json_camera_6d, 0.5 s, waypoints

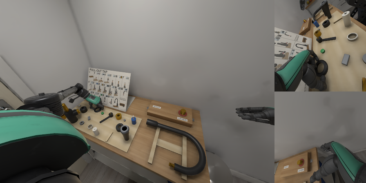R 502 106 438, -74 20 64, 63 -11 77, 96, tips 15 -12 123, 21 106 124, 4 106 125, -13 107 122, -28 104 102. L -320 149 746, 4 81 59, -99 -4 13, 36, tips 15 -12 111, 15 -81 111, 6 -44 74, -10 -40 66, -21 -39 60. Base. Head 32 31. Camera 1340, -5 -81 -59
{"right": {"position": [0.502, 0.106, 0.438], "rotation": [-0.227, -0.973, 0.047, 0.629, -0.110, 0.769], "gripper": 0.096, "thumb": [0.015, -0.012, 0.123], "index": [0.021, 0.106, 0.124], "middle": [0.004, 0.106, 0.125], "ring": [-0.013, 0.107, 0.122], "little": [-0.028, 0.104, 0.102]}, "left": {"position": [-0.320, 0.149, 0.746], "rotation": [-0.131, 0.591, -0.796, -0.990, -0.041, 0.132], "gripper": 0.036, "thumb": [0.015, -0.012, 0.111], "index": [0.015, -0.081, 0.111], "middle": [0.006, -0.044, 0.074], "ring": [-0.010, -0.040, 0.066], "little": [-0.021, -0.039, 0.060]}, "base": [0.000, 0.000, 0.000], "head": [0.566, 0.547]}

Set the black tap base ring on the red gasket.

{"right": {"position": [0.502, 0.106, 0.438], "rotation": [-0.227, -0.973, 0.047, 0.629, -0.110, 0.769], "gripper": 0.096, "thumb": [0.015, -0.012, 0.123], "index": [0.021, 0.106, 0.124], "middle": [0.004, 0.106, 0.125], "ring": [-0.013, 0.107, 0.122], "little": [-0.028, 0.104, 0.102]}, "left": {"position": [-0.318, 0.150, 0.746], "rotation": [-0.133, 0.589, -0.797, -0.990, -0.037, 0.138], "gripper": 0.020, "thumb": [0.016, -0.017, 0.111], "index": [0.016, -0.076, 0.111], "middle": [0.007, -0.044, 0.069], "ring": [-0.010, -0.040, 0.062], "little": [-0.021, -0.040, 0.055]}, "base": [0.000, 0.000, 0.000], "head": [0.566, 0.547]}
